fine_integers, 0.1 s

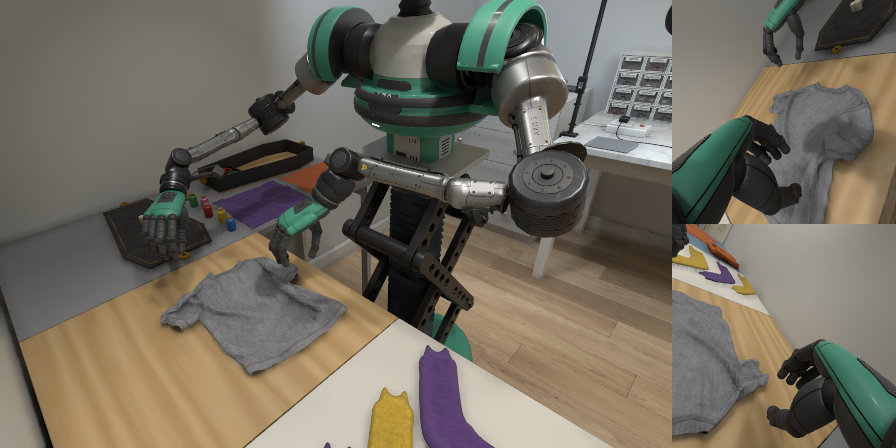R 540 -243 865, 25 28 -93, 62 69 37, 36, tips 15 21 124, 21 72 125, 4 72 125, -12 73 122, -27 74 109. L 374 -14 877, 4 -1 -100, -83 56 -4, 40, tips 15 -20 124, 21 -74 125, 4 -74 125, -12 -74 121, -28 -77 109. Base. Camera 769 536 1330, -59 -64 -50, -72 70 -5
53996,-24251,86538,10651,27611,5343,3594,1478,2135,12439,2102,7225,12521,398,7233,12498,-1241,7256,12151,-2711,7430,10909,37410,-1385,87739,-14579,27525,-477,3986,1479,-1950,12420,2063,-7425,12539,419,-7447,12514,-1237,-7449,12128,-2755,-7668,10943,0,0,0

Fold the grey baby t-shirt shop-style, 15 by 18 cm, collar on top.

53700,-24515,86858,11157,27418,5002,3604,1491,2109,12441,2099,7231,12518,401,7240,12494,-1238,7211,12147,-2713,7396,10909,37248,2703,87761,-16000,26632,-735,4013,1491,-1925,12422,2060,-7431,12536,422,-7454,12511,-1232,-7442,12122,-2749,-7686,10942,-18,8,0
